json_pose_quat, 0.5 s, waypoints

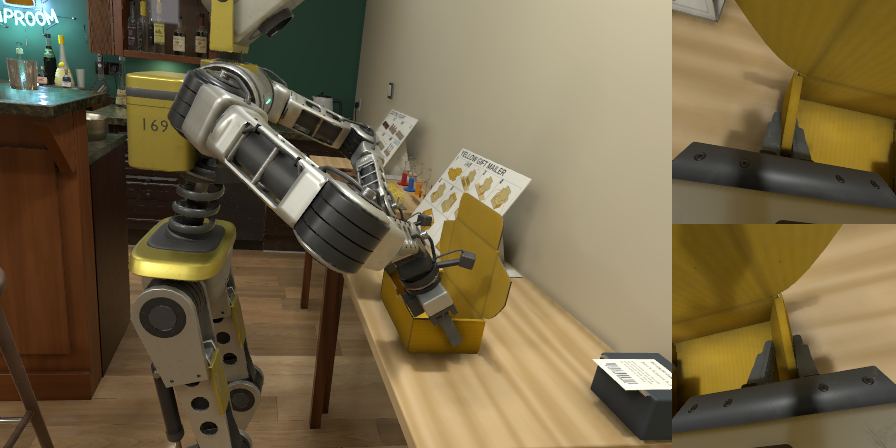R 486 -175 37, 57 7 -82, 10 -99 -1, 26. L 471 27 25, 57 6 -82, 10 -99 0, 9. Base. Camera 200 -930 480, 7 95 -32, 99 -4 11
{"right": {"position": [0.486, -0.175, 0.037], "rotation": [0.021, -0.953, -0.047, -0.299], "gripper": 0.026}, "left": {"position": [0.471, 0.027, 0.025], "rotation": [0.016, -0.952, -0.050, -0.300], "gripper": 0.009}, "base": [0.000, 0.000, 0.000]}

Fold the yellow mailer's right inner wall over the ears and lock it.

{"right": {"position": [0.496, -0.186, 0.035], "rotation": [-0.088, -0.934, -0.085, -0.336], "gripper": 0.018}, "left": {"position": [0.469, 0.025, 0.020], "rotation": [0.013, -0.953, -0.046, -0.300], "gripper": 0.005}}
